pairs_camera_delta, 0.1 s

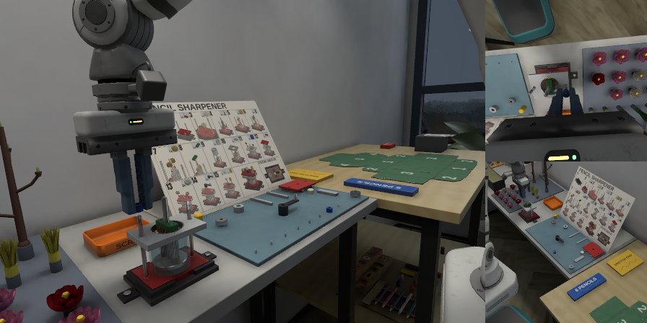R -141 54 380, 4 98 19, -71 16 -68, 12. Camera 245, -5 -98 -19

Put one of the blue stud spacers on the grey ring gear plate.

position x=+0 y=+1 z=+0 grip=-12
